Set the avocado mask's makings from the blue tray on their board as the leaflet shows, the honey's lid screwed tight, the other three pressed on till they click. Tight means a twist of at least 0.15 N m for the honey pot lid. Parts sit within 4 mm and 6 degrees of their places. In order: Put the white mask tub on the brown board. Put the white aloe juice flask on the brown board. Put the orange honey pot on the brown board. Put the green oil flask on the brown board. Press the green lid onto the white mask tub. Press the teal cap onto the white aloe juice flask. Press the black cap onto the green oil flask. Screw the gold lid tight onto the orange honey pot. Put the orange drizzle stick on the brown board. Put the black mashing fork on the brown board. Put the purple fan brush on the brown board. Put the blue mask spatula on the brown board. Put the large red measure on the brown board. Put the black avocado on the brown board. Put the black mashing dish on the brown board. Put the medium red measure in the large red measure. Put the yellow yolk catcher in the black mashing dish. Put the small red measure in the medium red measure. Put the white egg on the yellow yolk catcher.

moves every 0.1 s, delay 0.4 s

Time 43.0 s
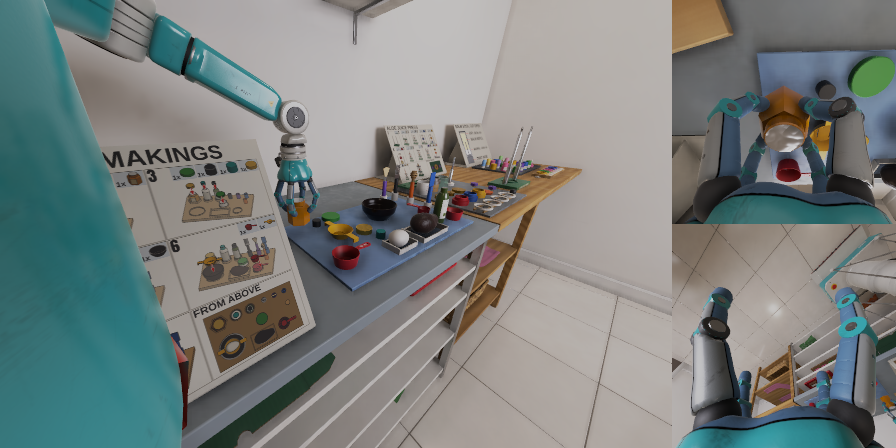C525 R628484207500600501436499577126t500427623i572500623m500572623r428500623e609450140 L471550390500600500520500598047t500530622i530500622m500470622r470500622e421464348 E550525

L437485515501517500500
L437484511501516501500
L436484505500516501500
L436485499500517500500
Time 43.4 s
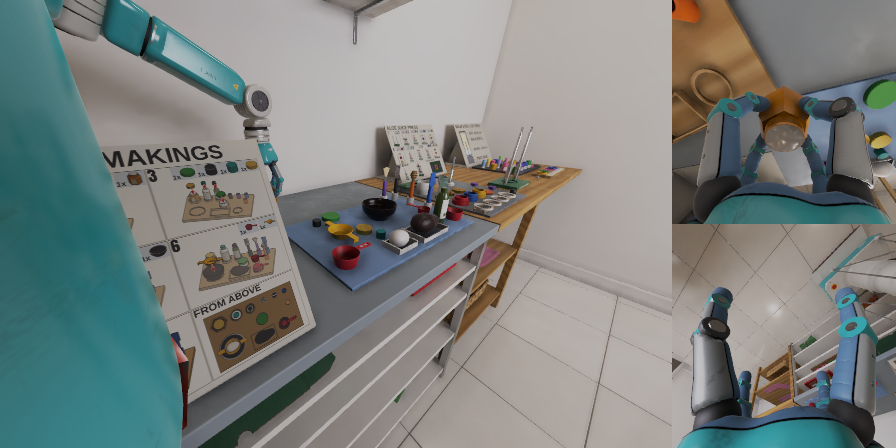C525 R628484207500600501436499577126t500427623i572500623m500572623r428500623e609450139 L446544399500600500543500590047t500530622i530500622m500470622r470500622e412460342 E550525

L437484493501517500500
L437483487501516500500
L440484480500515500500
L442484475500515501500
